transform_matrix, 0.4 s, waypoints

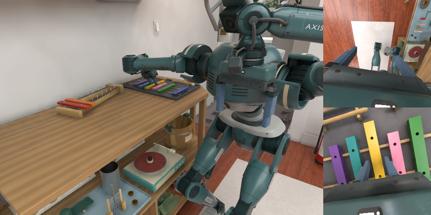R -65 -696 29, -42 -7 -91, -19 98 1, 42. L 364 202 250, 0 0 -100, 0 -100 0, 110. Base. Camera 802 433 476, -58 -71 -41, -76 65 -4
right matrix: -0.889 -0.187 -0.418 -0.065 -0.172 0.982 -0.074 -0.696 0.424 0.006 -0.906 0.029; gripper: 0.042
left matrix: 1.000 0.001 0.000 0.364 0.001 -1.000 0.000 0.202 0.000 0.000 -1.000 0.250; gripper: 0.110
base: 0.000 0.000 0.000

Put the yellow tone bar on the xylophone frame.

right matrix: -0.889 -0.188 -0.417 -0.065 -0.173 0.982 -0.075 -0.696 0.424 0.006 -0.906 0.029; gripper: 0.004
